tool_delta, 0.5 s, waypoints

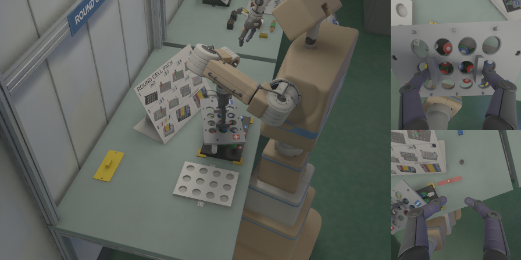R 232 1034 1615, -22 97 12, 63 5 77, 35, tips 0 -26 146, 0 25 146. L 118 1209 1295, -1 100 0, -6 0 100, 97, tips 0 57 146, 0 -56 147. Base. Camera 1369, 0 71 71, 100 0 0

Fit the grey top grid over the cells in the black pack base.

R500500500500500500501t500499500i500501500 L461529532500500537485t500462496i500555489 B500500500
